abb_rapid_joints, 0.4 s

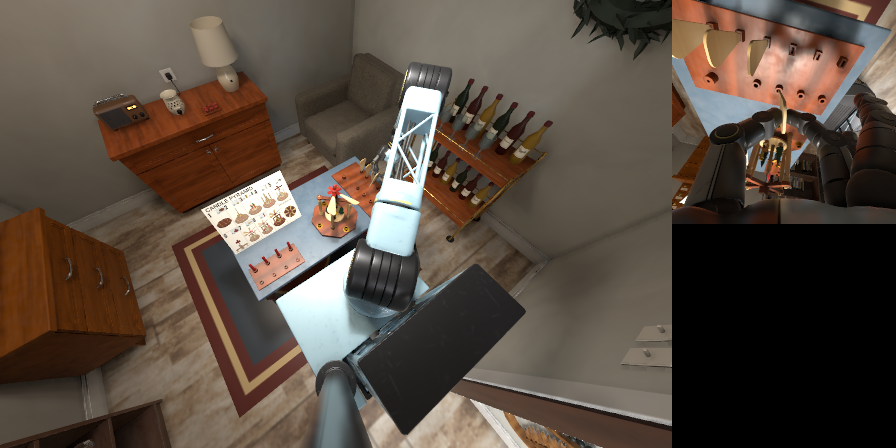R joints 51 68 1 76 16 48 107, 571 -523 185, 4 29 -96, -98 -18 -10, 0, tips 0 -12 175, 30 99 175, 0 8 177, -30 100 174. Torso joints 757. Camera -6 165 1151, 40 -28 -87, -57 -82 0
MoveAbsJ [51.0,68.5,1.0,76.0,15.7,48.1,106.6], vmax, fine, tool0;
g_MoveTo 0.0;
Set_thumb [0.0,-12.1,174.6];
Set_index [30.3,98.6,174.5];
Set_middle [0.0,8.1,177.1];
Set_ring [-30.3,100.3,174.2];
Set_torso [757.0];

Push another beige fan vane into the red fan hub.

MoveAbsJ [63.8,71.1,14.4,74.6,18.2,64.9,87.9], vmax, fine, tool0;
g_MoveTo 0.3;
Set_thumb [0.0,11.5,161.7];
Set_index [30.3,95.4,176.3];
Set_middle [0.0,-28.2,153.9];
Set_ring [-30.3,97.4,175.5];
Set_torso [758.0];
